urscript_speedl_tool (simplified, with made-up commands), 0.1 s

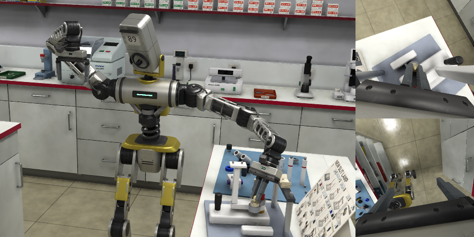R -432 363 1806, 0 100 0, -99 0 16, 110. L 315 703 1434, -35 87 -36, -70 1 72, 12. Base. Camera 846, 1 28 96, 100 -4 0

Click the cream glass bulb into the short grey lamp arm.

right: speedl(in_tool([0.000, 0.000, 0.000, 0.00, 0.00, 0.00]), a=5)
right: rq_move(0)
left: speedl(in_tool([0.000, 0.000, 0.000, 0.00, 0.00, 0.00]), a=5)
left: rq_move(255)
set_base([0.000, 0.000, 0.00])
